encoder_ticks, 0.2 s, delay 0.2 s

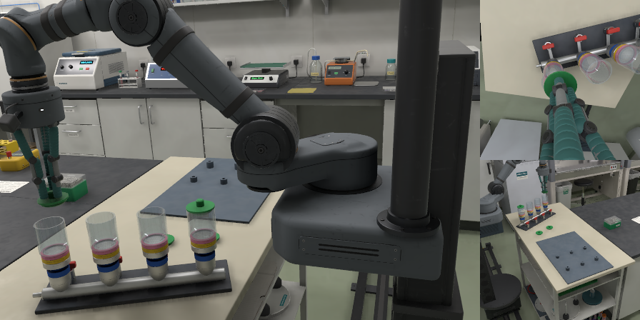R joints -44 38 36 67 -28 92 15, 601 160 244, 0 -1 -100, -57 -82 0, 14. Torso joints 768. Base. Camera -38 846 564, 32 -90 -31, -95 -31 -6
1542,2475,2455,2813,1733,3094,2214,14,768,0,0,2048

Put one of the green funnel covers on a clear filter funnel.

1527,2472,2485,2808,1752,3058,2245,8,768,0,0,2048
